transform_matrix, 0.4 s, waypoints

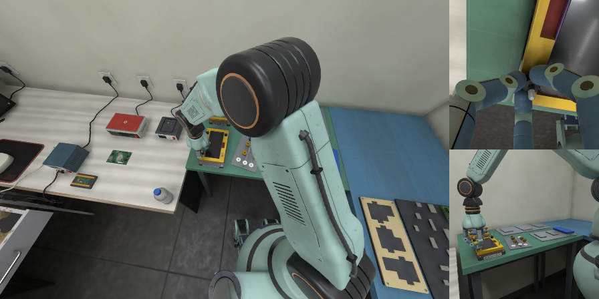R 383 323 867, 0 0 -100, -44 -90 0, 8, tips 0 -7 147, 14 7 147, -13 7 146. Base. Camera 39 210 1503, 49 0 -87, -1 -100 0
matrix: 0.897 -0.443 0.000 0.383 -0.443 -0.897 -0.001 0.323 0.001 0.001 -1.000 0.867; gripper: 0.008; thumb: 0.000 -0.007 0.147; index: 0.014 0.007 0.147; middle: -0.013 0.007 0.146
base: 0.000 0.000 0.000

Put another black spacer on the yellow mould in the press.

matrix: 0.894 -0.448 0.000 0.383 -0.448 -0.894 -0.004 0.323 0.002 0.003 -1.000 0.868; gripper: 0.010; thumb: 0.000 -0.009 0.147; index: 0.016 0.008 0.147; middle: -0.015 0.007 0.146
